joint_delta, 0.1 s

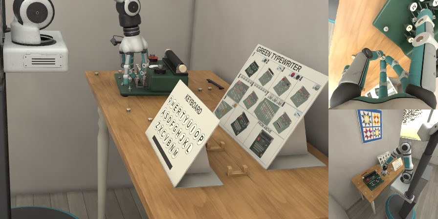R joints -9 9 141 -8 21 34, 431 48 102, 18 -2 -98, 94 -30 18, 11, tips 0 -14 146, 101 -33 139, 7 10 147, -8 11 147, -97 -32 141. Torso joints 669. Base. Camera 26 -1667 580, 27 90 -33, 96 -27 7

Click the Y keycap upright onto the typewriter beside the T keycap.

R409517460453512571489t500505497i500500500m497496498r503496498l500500500 B500500500
